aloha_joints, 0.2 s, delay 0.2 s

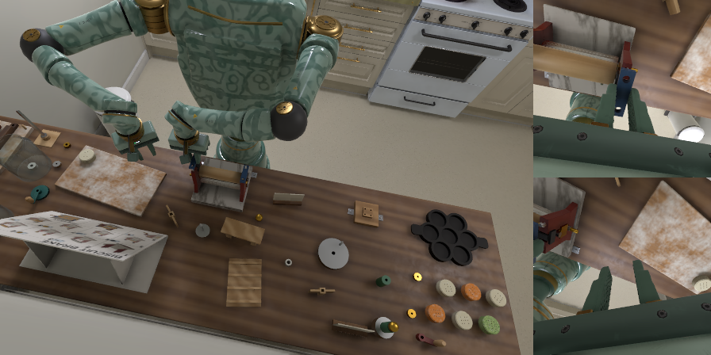R joints 86 54 -95 121 118 -103 62, 357 -223 220, -8 0 -100, 60 -80 -5, 30. L joints 92 -5 -107 95 114 -86 125, 322 -86 184, -1 0 -100, -1 -100 0, 17. Torso joints 469. Base. Camera 804 178 1014, -49 -2 -87, -17 98 8
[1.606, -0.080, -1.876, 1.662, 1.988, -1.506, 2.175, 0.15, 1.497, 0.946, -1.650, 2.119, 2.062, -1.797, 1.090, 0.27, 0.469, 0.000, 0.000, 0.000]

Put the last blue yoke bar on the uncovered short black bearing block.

[1.571, -0.084, -1.896, 1.643, 1.948, -1.486, 2.165, 0.00, 1.497, 0.946, -1.650, 2.119, 2.062, -1.797, 1.090, 0.27, 0.469, 0.000, 0.000, 0.000]
